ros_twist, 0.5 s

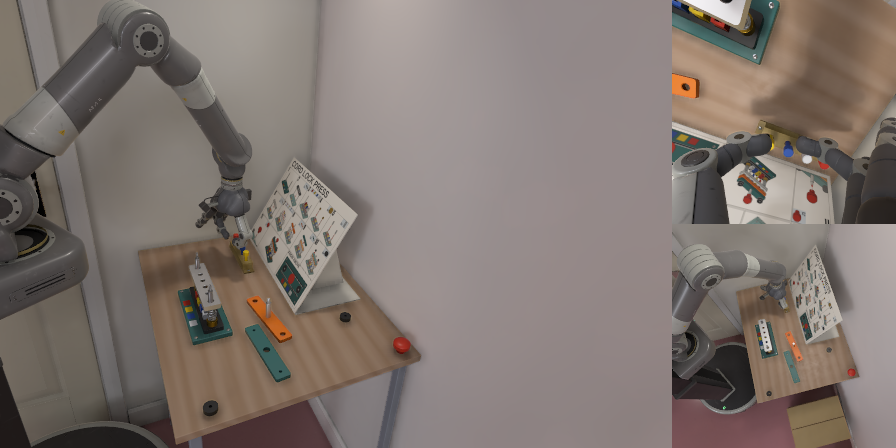R 575 -60 879, -2 3 -100, 18 98 2, 28, tips 0 -27 158, 30 122 159, 0 25 160, -30 115 165. Base. Camera -228 -884 1543, 77 45 -46, 54 -84 9

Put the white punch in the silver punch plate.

twist: {linear: {x: 0.108, y: 0.057, z: -0.025}, angular: {x: 0.04, y: -0.04, z: 1.10}}
gripper: {position: 0.028}
thumb: {thumb_x: 0.000, thumb_y: 0.000, thumb_z: 0.000}
index: {index_x: 0.000, index_y: 0.000, index_z: -0.002}
middle: {middle_x: 0.000, middle_y: 0.000, middle_z: 0.000}
ring: {ring_x: 0.000, ring_y: 0.003, ring_z: -0.001}
cmd_vel: {linear: {x: 0.000, y: 0.000}, angular: {z: 0.000}}
